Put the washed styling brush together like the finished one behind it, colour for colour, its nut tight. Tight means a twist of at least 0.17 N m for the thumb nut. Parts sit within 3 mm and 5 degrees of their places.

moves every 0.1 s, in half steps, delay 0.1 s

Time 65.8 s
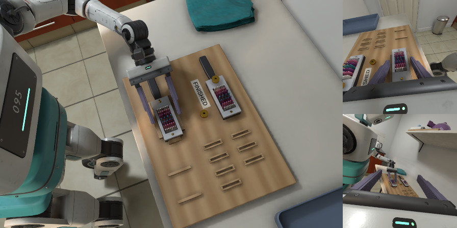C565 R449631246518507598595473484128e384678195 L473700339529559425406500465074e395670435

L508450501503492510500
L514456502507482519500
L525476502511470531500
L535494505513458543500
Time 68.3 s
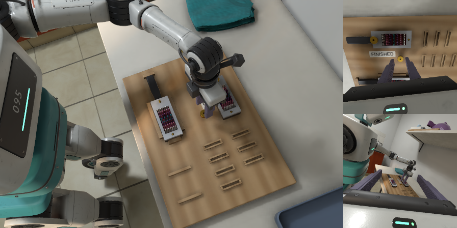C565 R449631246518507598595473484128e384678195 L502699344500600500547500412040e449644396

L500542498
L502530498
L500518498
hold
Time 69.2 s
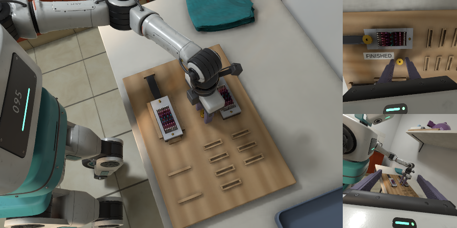C565 R449631246518507598595473484128e384678195 L502707343500600500547500412028e449647395

hold
hold
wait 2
L500480500
L498456500500498500500
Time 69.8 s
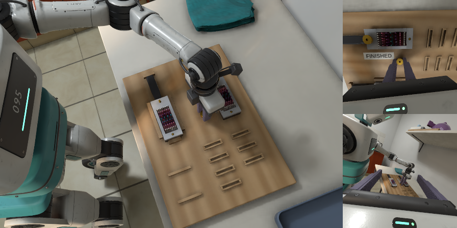C565 R449631246518507598595473484128e384678195 L502705343500600500547500412022e449646395

L488438504500490500500
L477434508500478500500e499468522
L457456511500458500500e492462542
L438486516500440502500e484478551
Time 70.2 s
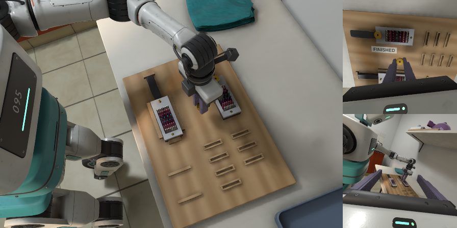C565 R449631246518507598595473484128e384678195 L497693344501600500562500422022e449639401

L428500517500432502500e478494552
L426500517500432502500e476490552
L426500517500432502500e475492548
L428502517498432502500e474502542
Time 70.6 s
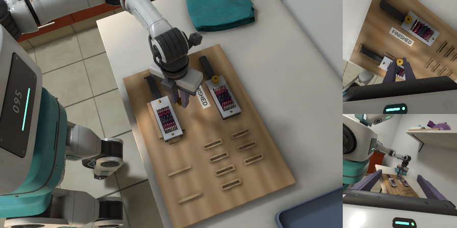C565 R449631246518507598595473484128e384678195 L481693348501600500593499462022e443637412

L435502514498438502500
L447502512500450502500
L463504508500466502500
L479508505500478502500
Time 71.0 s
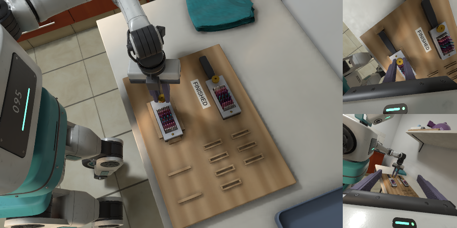C565 R449631246518507598595473484128e384678195 L469693351500600500600500499022e439639418

L490506502
hold
L500500500500500500500
hold
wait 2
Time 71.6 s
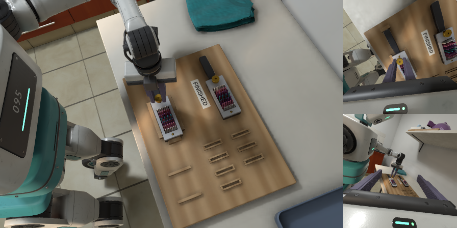C565 R449631246518507598595473484128e384678195 L468694351500600500600500504022e438640419

hold
L499510508
L498520514
L500522510
L500520502
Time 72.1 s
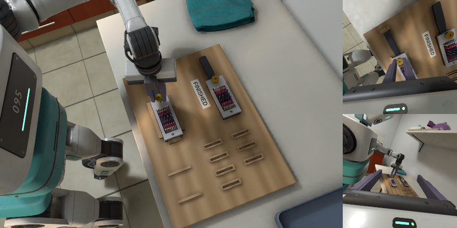C565 R449631246518507598595473484128e384678195 L468698353500600500600500504022e437641420

L500518500
L500516500
hold
hold
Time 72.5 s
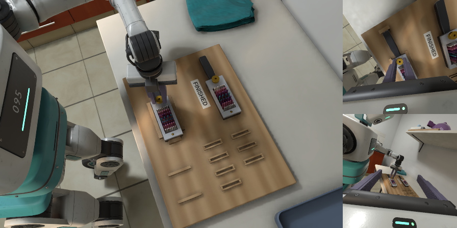C565 R449631246518507598595473484128e384678195 L468700353499600500600501504022e437642420

hold
L502506500500548500500
L502506500500596500500
L502506500500614500500
L502506498498616500500
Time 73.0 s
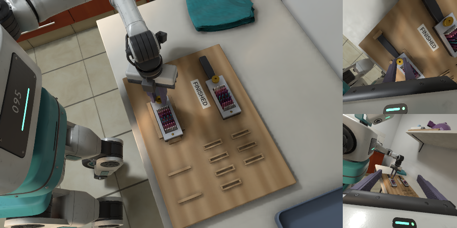C565 R449631246518507598595473484128e384678195 L468700353500600500592501460022e437641421

L502506498498616500500
L502506498500616500500
L502506498500618500500
L502506498498618500500
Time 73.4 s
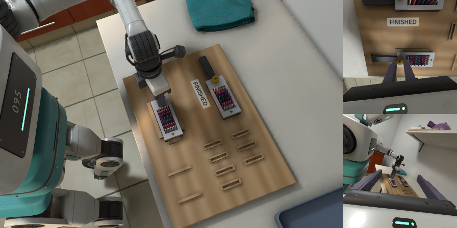C565 R449631246518507598595473484128e384678195 L467700353500600501528501404022e437640421

L502506498498616500500e500488502
L502506498500616500500
L501506496500618500500
L501506496500618502500
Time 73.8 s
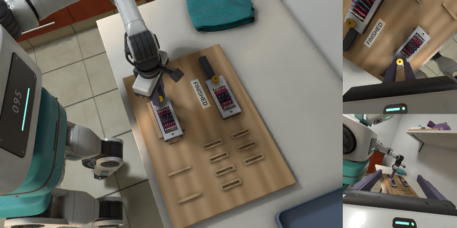C565 R449631246518507598595473484128e384678195 L467700353500600500445500417022e437637422

L501506496500616502500
L501506496498616500500
L501506496498618500500
L499506496498618502500
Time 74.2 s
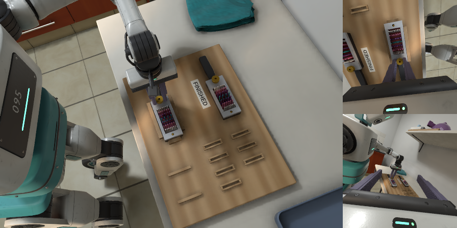C565 R449631246518507598595473484128e384678195 L468700354500600500401500488022e437636422

L499506496500616502500
L499506496500616502500
L499506496498618502500e500490502
L499506496498618502500
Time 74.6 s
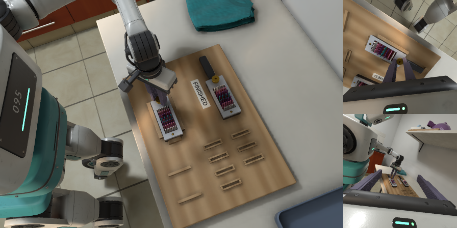C565 R449631246518507598595473484128e384678195 L468700354500600500427500568022e437634422

L499506496500616502500
L499506496500616502500
L500506498500616502500
L500506498500618502500
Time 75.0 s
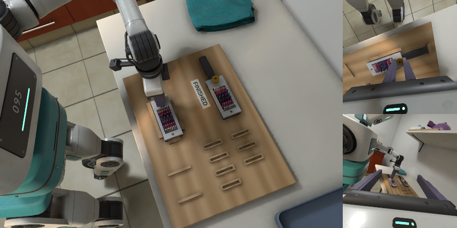C565 R449631246518507598595473484128e384678195 L468700353500600500505500600022e437633422

L500506498500618502500
L500506498500608500500
L500506498500568500500
L500506498500526500500
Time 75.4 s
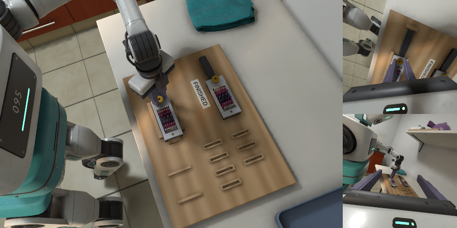C565 R449631246518507598595473484128e384678195 L468700353500600500575500566022e437633422

hold
hold
L500506500500500500510
L500506500500500500505
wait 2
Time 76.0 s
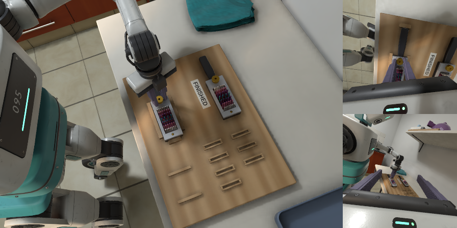C565 R449631246518507598595473484128e384678195 L468700353500600500578500562022e437633422

hold
L500500498
L500498498500498500500
L500492500500486500500
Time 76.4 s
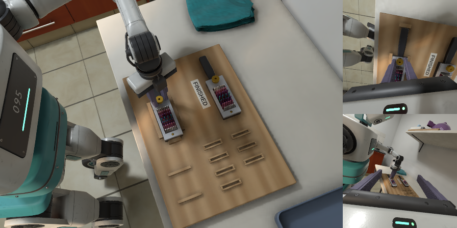C565 R449631246518507598595473484128e384678195 L468701353500600500578500562027e437633422

L500486500500468500500
L500486500500434500500e500488502
L500492500500402500500
L500498500500388500500
